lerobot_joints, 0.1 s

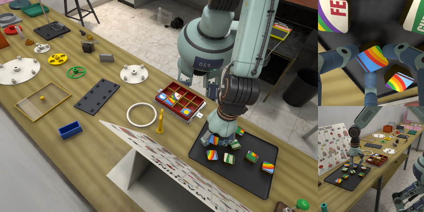R joints 2 37 96 1 37 -10, 502 -18 28, 0 0 -100, 99 12 0, 35, tips 0 -26 146, 22 12 146, -22 13 146. Torso joints 222. Base. Camera 850 -203 609, -63 -3 -78, -10 99 4
{"j1.pos": 2.1, "j2.pos": 37.1, "j3.pos": 96.2, "j4.pos": 1.0, "j5.pos": 36.8, "j6.pos": -9.6, "grip.pos": 25, "thumb_x.pos": 0.0, "thumb_y.pos": -26.3, "thumb_z.pos": 146.2, "index_x.pos": 21.8, "index_y.pos": 12.4, "index_z.pos": 146.3, "middle_x.pos": -22.5, "middle_y.pos": 12.6, "middle_z.pos": 146.0, "t1.pos": 222.0, "forward.pos": 0.0, "left.pos": 0.0, "turn_left.pos": 0.0}

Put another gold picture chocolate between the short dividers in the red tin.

{"j1.pos": 2.1, "j2.pos": 37.1, "j3.pos": 96.2, "j4.pos": 1.0, "j5.pos": 36.8, "j6.pos": -9.6, "grip.pos": 14, "thumb_x.pos": 0.0, "thumb_y.pos": -20.4, "thumb_z.pos": 144.8, "index_x.pos": 14.9, "index_y.pos": 8.4, "index_z.pos": 143.3, "middle_x.pos": -15.0, "middle_y.pos": 8.4, "middle_z.pos": 143.0, "t1.pos": 222.0, "forward.pos": -0.1, "left.pos": -0.1, "turn_left.pos": 0.0}
